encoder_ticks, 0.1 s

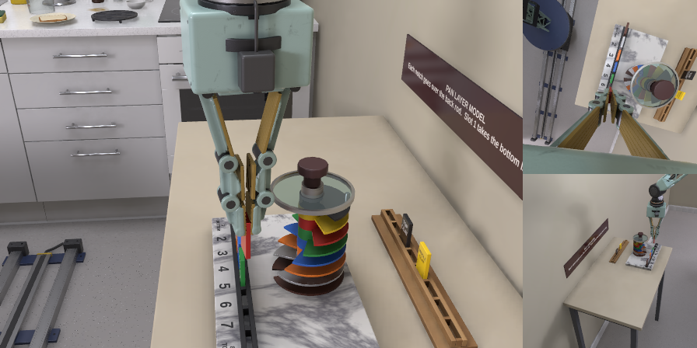R joints 18 36 97 0 47 60, 780 -247 1038, -1 0 -100, 98 20 -1, 4. Torso joints 145. Base. Camera 779 -788 1377, 3 88 -47, 100 -4 0
2255,2462,3155,2048,2581,2731,4,145,0,0,2048

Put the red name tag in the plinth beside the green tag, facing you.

2259,2485,3179,2051,2528,2811,0,145,0,0,2048
